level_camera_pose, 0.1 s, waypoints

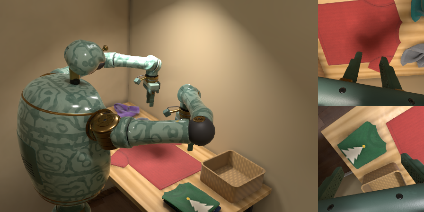R 146 725 1226, -2 100 -1, -38 0 92, 110. L -5 724 1596, -1 100 0, -36 0 93, 35. Base. Camera 1041, 2 42 91, 100 -6 0
R537681557498600499462500592110 L499681649499600500464500593035 B500500500

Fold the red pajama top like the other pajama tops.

R537691556499600500462499592110 L499691649500600500463500593035
